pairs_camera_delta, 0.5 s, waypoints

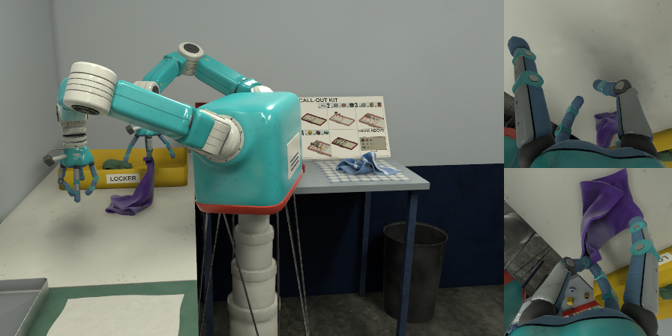R -336 -35 1684, 1 97 25, -30 -24 92, 0, tips 0 0 121, 76 0 122, 0 10 121, -76 0 122. L -462 63 1383, 1 96 26, -97 7 -23, 24, tips 0 19 123, 92 0 112, 0 -19 123, -95 0 109. Base. Camera 573, 0 -97 -26

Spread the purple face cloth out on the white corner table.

R: position x=-28 y=-54 z=-51 rotation rx=-0.1 ry=-11.6 rz=-3.2 thumb thumb_x=+0 thumb_y=+25 thumb_z=-23 index index_x=+0 index_y=+0 index_z=+0 middle middle_x=+0 middle_y=-35 middle_z=-32 ring ring_x=+0 ring_y=+0 ring_z=+0 | L: position x=+0 y=+0 z=+0 grip=-1 thumb thumb_x=+0 thumb_y=+0 thumb_z=+0 index index_x=+4 index_y=+0 index_z=-4 middle middle_x=+0 middle_y=+0 middle_z=+0 ring ring_x=-1 ring_y=+0 ring_z=-1
